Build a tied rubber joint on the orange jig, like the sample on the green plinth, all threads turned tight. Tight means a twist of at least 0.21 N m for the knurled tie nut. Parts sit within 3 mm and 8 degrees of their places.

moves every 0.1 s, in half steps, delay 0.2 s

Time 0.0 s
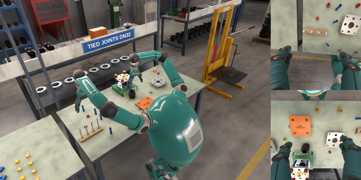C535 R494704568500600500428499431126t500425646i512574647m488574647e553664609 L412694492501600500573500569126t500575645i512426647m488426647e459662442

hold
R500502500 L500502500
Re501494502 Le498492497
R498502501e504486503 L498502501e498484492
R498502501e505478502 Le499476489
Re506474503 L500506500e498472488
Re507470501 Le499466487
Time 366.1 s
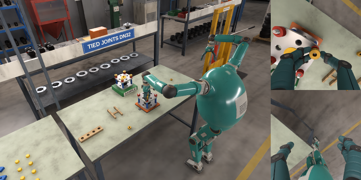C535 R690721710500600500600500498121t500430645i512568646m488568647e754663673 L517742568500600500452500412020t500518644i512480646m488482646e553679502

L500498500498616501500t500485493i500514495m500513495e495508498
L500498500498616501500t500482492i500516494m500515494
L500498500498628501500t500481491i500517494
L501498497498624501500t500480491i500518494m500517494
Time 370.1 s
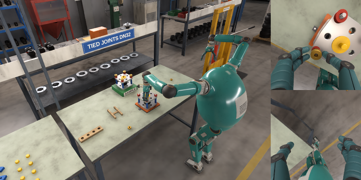C535 R690721710500600500600500498121t500430645i512568646m488568647e754663673 L517742568500600500525501597032t500525645i512475647m488476646e552679502

L499500498499384498500
L499500498500384500500
L499500498500384500500
L499500498500384500500
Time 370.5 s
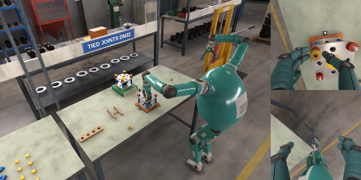C535 R690721710500600500600500498121t500430645i512568646m488568647e754663673 L517742568500600500443500582032t500525645i512475647m488476646e552679502

L499500498502384499500
L500500500502384499500
L501500497499384498500
L501500497499384498500
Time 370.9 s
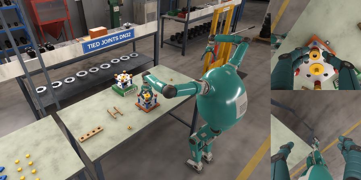C535 R690721710500600500600500498121t500430645i512568646m488568647e754663673 L517742568500600500400500510032t500525645i512475647m488476646e552679502

L502500499502384499500
L502500499502384499500
L502500499500384500500t500497500i500504500m500504500e498506497
L500500500500382500500t500496500i500505500m500505500
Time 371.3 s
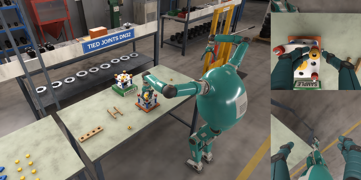C535 R690721710500600500600500498121t500430645i512568646m488568647e754663673 L517742567500600500428500431032t500525645i512475647m488476646e553679502

L501498502500386500500t500496500i500505500
L501502497499426498500t500496500i500501500m500504500
L499500498500478500500t500494498i500506498m500505498
L497500499500542500500t500484493i500514495m500513495
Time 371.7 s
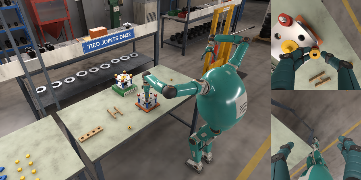C535 R690721710500600500600500498121t500430645i512568646m488568647e754663673 L517742567500600500499500400025t500521645i512479647m488479647e553679502

L497500499500590500500t500478490i500519493m500518493
L498500501500612500500t500480491
L500500500501616502500t500479490i500521492m500518493
L500500500501616502500t500479491
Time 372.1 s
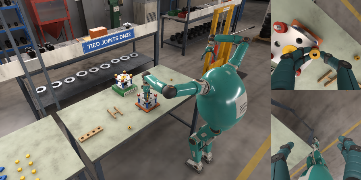C535 R690721710500600500600500498121t500430645i512568646m488568647e754663673 L517742567500600500462500407019t500517644i512480646m488482646e553679502

L500498500498616501500t500480491i500520493m500517494
L500498500498616501500i500519493
L499500498498616501500
L501500497498616501500t500482492i500518493m500515494
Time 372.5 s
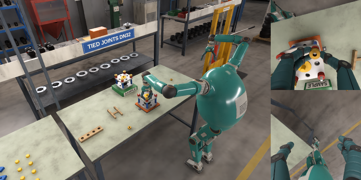C535 R690722710500600500600500498121t500430645i512568646m488568647e754663673 L517742568500600500405500468019t500517644i512481646m488482646e552679502

L501500497498618501500i500517494m500515495
L501500497500618500500t500483493
L501500497500616500500i500516494m500514495
L501500497499616503500t500483493
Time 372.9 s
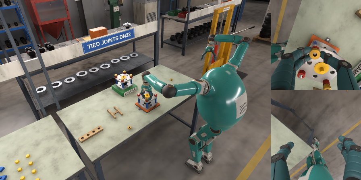C535 R690722710500600500600500498121t500430645i512568646m488568647e754663673 L517742569500600500415500552019t500518644i512481646m488482646e552679503

L501500497499616503500t500483493i500515495m500513496
L500500496500616500500t500484494m500512496
L498500497500616500500i500514495e498506497
L498500497499616503500t500485494i500513495m500511496
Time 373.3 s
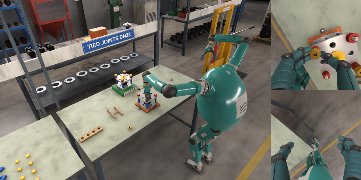C535 R690722710500600500600500498121t500430645i512568646m488568647e754663673 L518742568500600500483500599019t500518644i512481646m488483646e552679502

L499500498499622503500t500486494i500512496m500509497
L501500497498620501500t500487495i500511496
L499500498498616501500m500508497
L499500498500616500500
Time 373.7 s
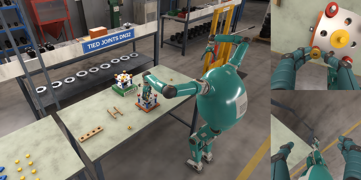C535 R690721710500600500600500498121t500430645i512568646m488568647e754663673 L518742568500600500564500577020t500519645i512481646m488483646e552679502

L499500498500616500500
L498500497501616502500
L499500498499616503500
L499500498498616501500
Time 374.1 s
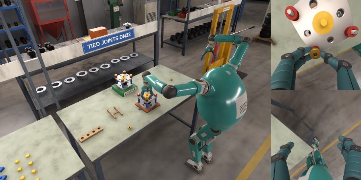C535 R690721710500600500600500498121t500430645i512568646m488568647e754663673 L518742568500600500600500501020t500519645i512481646m488483646e552679502

L499500498500610500500
L499500498500570500500
hold
hold
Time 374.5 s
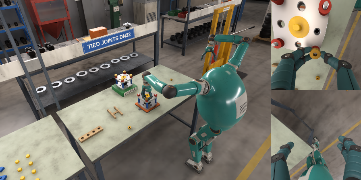C535 R690721710500600500600500498121t500430645i512568646m488568647e754663673 L518742567500600500571500429020t500519645i512481646m488483646e553679502

hold
L500500500500502500500t500493498i500506498m500504499
L500500500500496500500t500501500i500501500m500501500
L500500500500456500500t500502500i500499500m500499500
L500500500500410500500t500503500i500497500m500497500
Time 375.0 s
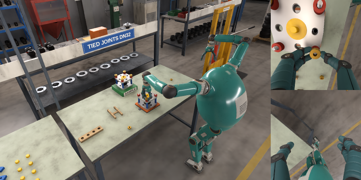C535 R690721710500600500600500498121t500430645i512568646m488568647e754663673 L518742567500600500567500426020t500519645i512481646m488483646e553679502

L500500500502388499500t500503500i500496500m500496500
L501500502502384499500
L501500502500384500500
L500500504500384500500
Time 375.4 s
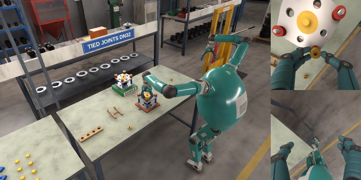C535 R690721710500600500600500498121t500430645i512568646m488568647e754663673 L518742568500600500596500471026t500522645i512478647m488480646e553679502

L499500503500384500500t500501500m500498500
L498500501502384499500
L498500501502384499500
L498500501500384500500
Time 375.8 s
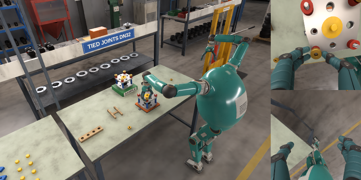C535 R690721710500600500600500498121t500430645i512568646m488568647e754663673 L518742568500600500584500554030t500524645i512476647m488478647e552678502

L498500501500384500500
L498500501500384500500t500501500
L499500498502384499500
L499500498502384499500i500499500m500499500
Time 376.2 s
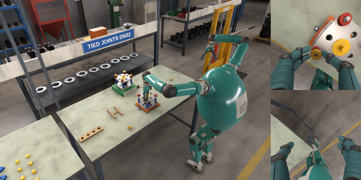C535 R690721710500600500600500498121t500430645i512568646m488568647e754663673 L517742568500600500514500599031t500524645i512476647m488476647e552678502

L497500499502384499500
L497500499499384498500
L500500500499384498500
L502500499500384500500
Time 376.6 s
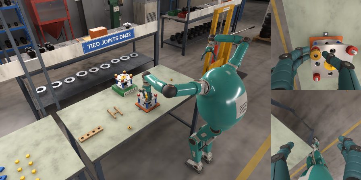C535 R690721710500600500600500498121t500430645i512568646m488568647e754663673 L517742568500600500434500575032t500525645i512476647m488476647e553678502

L499500498500384500500e500506496
L499500498502384499500
L500500500502384499500
L501500497499382498500
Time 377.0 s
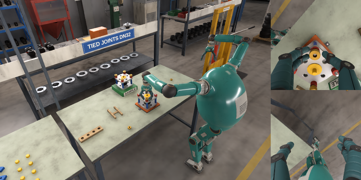C535 R690721710500600500600500498121t500430645i512568646m488568647e754663673 L517742568500600500400500499033t500525645i512475647m488475647e552678502

L501500497499384498500
L502500499500384500500t500497500i500505500m500504500
L502500499500384500500t500492500i500508500m500508500
L502500499502392499500t500492498i500507498m500507498
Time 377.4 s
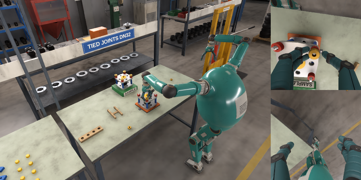C535 R690721710500600500600500498121t500430645i512568646m488568647e754664673 L517742567500600500436500423033t500525645i512475647m488475647e553678502

L500500500502430499500t500481493i500515495m500515495
L499500498500478500500t500473486i500522490m500523490
L497500499498536501500t500471484i500524489m500524489
L497498499498582501500t500470483i500526488m500527488
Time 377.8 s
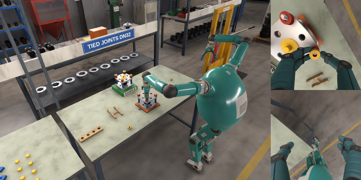C535 R690721710500600500600500498121t500430645i512568646m488568647e754664673 L517742567500600500502500400021t500519644i512481646m488480646e553678502

L498498501500602500500t500471484
L498498501500606500500i500526489
L498498501501606502500
L498498501501606502500
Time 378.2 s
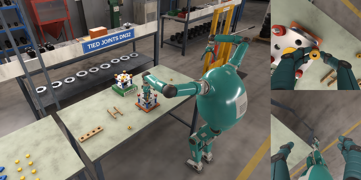C535 R690721710500600500600500498121t500430645i512568646m488568647e754664673 L517742567500600500456500410018t500517644i512482646m488481646e553678502

L500498500498606501500
L500498500498606501500
L498498501498606501500
L500498500501606502500
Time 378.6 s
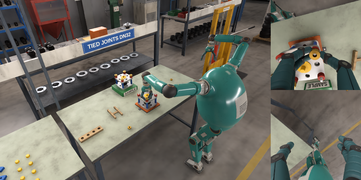C535 R690721710500600500600500498121t500430645i512568646m488568647e754664673 L517742568500600500405500467018t500517644i512482646m488481646e553678502

L500498500501608502500
L500498500498608501500
L502498499498606501500
L502498499501606502500e500506496
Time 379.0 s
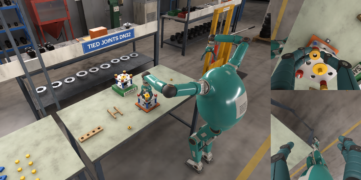C535 R690721710500600500600500498121t500430645i512568646m488568647e754664673 L517742568500600500410500544018t500517644i512482646m488481646e553678503

L502498499501606502500
L502498499498604501500
L501498497498566501500
L501498497500524500500
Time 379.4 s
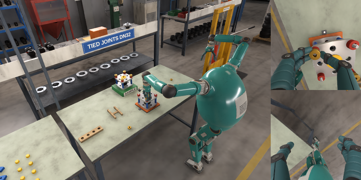C535 R690722710500600500600500498121t500430645i512568646m488568647e754664673 L517742568500600500467500594018t500517644i512483646m488482646e552679503

hold
hold
L498498497500514500500
L501498497500528500500
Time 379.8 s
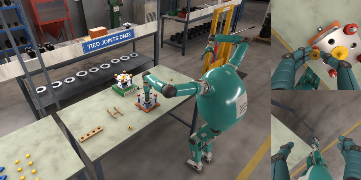C535 R690721710500600500600500498121t500430645i512568646m488568647e755664673 L517742569500600500496500600018t500518644i512483646m488482646e552679503

L501498497500534500500
L500498496500534500500
L498498497500534500500
L498498497500534500500
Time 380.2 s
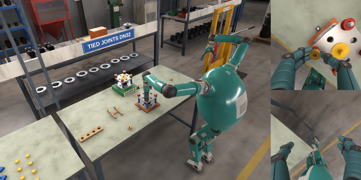C535 R690722710500600500600500498121t500430645i512568646m488568647e754664673 L517742569500600500513500599018t500518644i512483646m488482646e552679503

L501498497500534500500
L501498497501532502500
L498498497501522502500
L498498497500508500500
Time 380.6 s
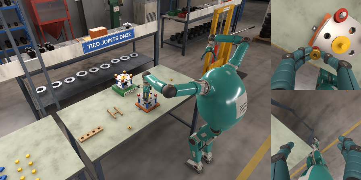C535 R690722710500600500600500498121t500430645i512568646m488568647e755664673 L518742569500600500538500593018t500518644i512483646m488482646e552679503

hold
hold
L499498498500514500500
L499498498500528500500
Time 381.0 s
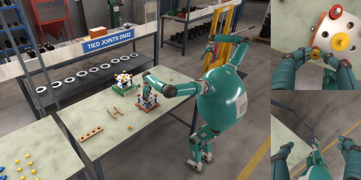C535 R690722710500600500600500498121t500430645i512568646m488568647e755664673 L518742568500600500547500588018t500518644i512483646m488482646e552679502

L498498497500534500500
L498498497498534501500
L500498496498534501500
L500498496500536500500
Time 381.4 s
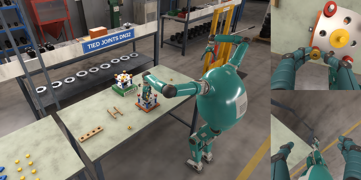C535 R690722710500600500600500498121t500430645i512568646m488568647e754664673 L518742568500600500561500579018t500518644i512483646m488482646e552679502

L498498497500536500500
L498498497500532500500
L498498497501520502500
hold
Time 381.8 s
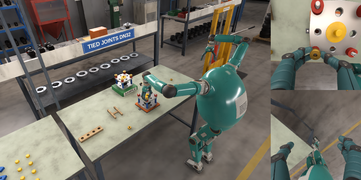C535 R690722710500600500600500498121t500430645i512568646m488568647e754664673 L518742568500600500579500561018t500518644i512483646m488482646e552679502

hold
L498498497500514500500
L498498497500530500500
L498498497498534501500
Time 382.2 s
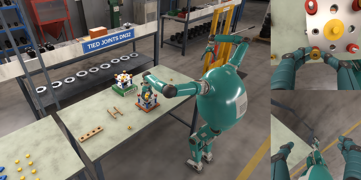C535 R690722710500600500600500498121t500430645i512568646m488568647e755664673 L518742568500600500585500553018t500518644i512483646m488482646e553678502

L498498497498534501500
L498498497500536500500
L498498497500536500500
L498498497500536500500
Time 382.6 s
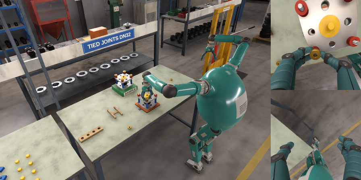C535 R690722710500600500600500498121t500430645i512568646m488568647e754664673 L518742568500600500594500533018t500518644i512483646m488483646e553678502

L498498497500534500500
L498498497500522500500
hold
hold
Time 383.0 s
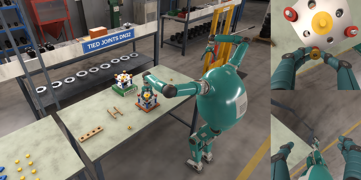C535 R690722710500600500600500498121t500430645i512568646m488568647e754664673 L518742568500600500600500508018t500518644i512483646m488483646e553678502

hold
L498498497500508500500
L498498497500516500500
L498498497498518501500
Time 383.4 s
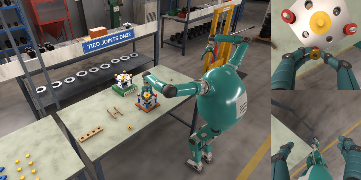C535 R690722710500600500600500498121t500430645i512568646m488568647e754664673 L518742568500600500600500504018t500518644i512483646m488482646e553678502

L498498497499518503500t500469483i500524489m500524489
L497498495501520502500
L497498495500520500500
L497498495500520500500
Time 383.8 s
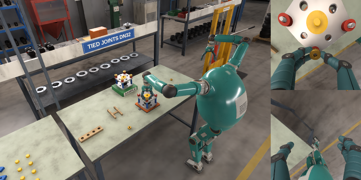C535 R690722710500600500600500498121t500430645i512568646m488568647e755664673 L518743568500600500600500492018t500518644i512483646m488482646e553678502

L496498497500518500500
L498498497500512500500
hold
hold
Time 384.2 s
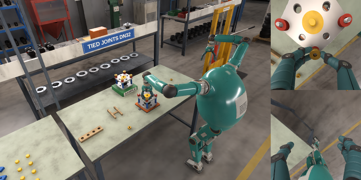C535 R690722710500600500600500498121t500430645i512568646m488568647e754664673 L518743568500600500598500479018t500518644i512483646m488482646e553678502

L497498495498508501500
L497498495498516501500
L495498496500520500500
L495498496500520500500
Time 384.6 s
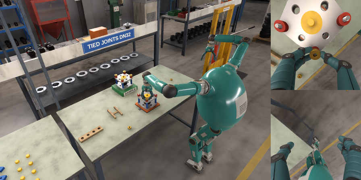C535 R690722710500600500600500498121t500430645i512568646m488568647e754664673 L518743568500600500597500475018t500518644i512483646m488482646e553678502

L496498497500520500500
L496498497500520500500
L497498499501520502500
L499498498499518503500i500527488m500522490
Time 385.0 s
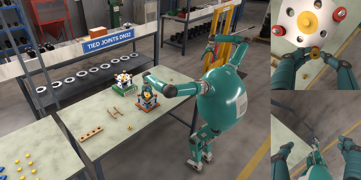C535 R690721710500600500600500498121t500430645i512568646m488568647e754664673 L518742568500600500592500462018t500518644i512482646m488484645e553678502

L499498498498512501500
hold
hold
hold
